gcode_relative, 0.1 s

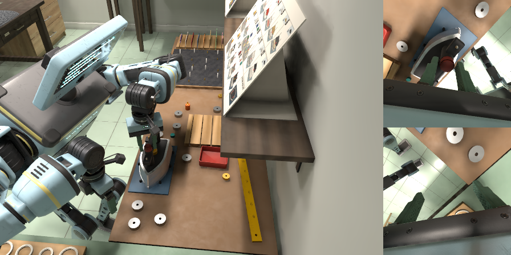R 405 -200 109, -1 0 -100, 95 -30 -1, 97. L 448 17 163, 0 0 -100, -75 -66 0, 35. Base. Camera 882 -586 862, -31 70 -65, 92 40 -1

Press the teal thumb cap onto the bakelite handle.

T2 G91 G1 X0.6 Y2.2 Z13.0 A-0.3 B-0.4 C1.0 S35.1
